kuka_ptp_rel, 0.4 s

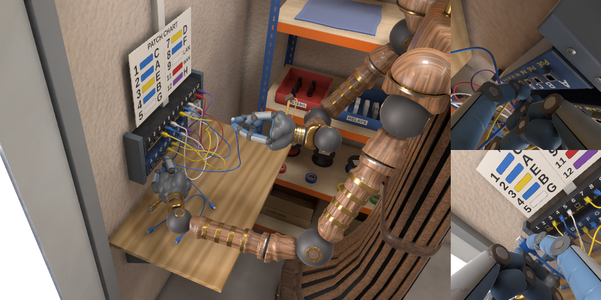R joints -8 31 -75 120 -57 -98 -123, 537 219 449, 100 9 -3, -3 0 -100, 0, tips 0 21 147, 14 1 181, 0 -24 104, -14 1 181. L joints 67 31 -68 78 -65 58 -1, 781 252 215, 56 -83 -5, 83 55 6, 0, tips 0 -21 148, 11 6 177, 0 24 104, -14 5 181. Torso joints 483. Base. Camera 266 1226 1254, 22 -72 -66, -94 -34 5

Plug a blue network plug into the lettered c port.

L: PTP_REL {A1 7.24, A2 -1.35, A3 -2.10, A4 3.49, A5 -2.13, A6 3.79, A7 2.18}
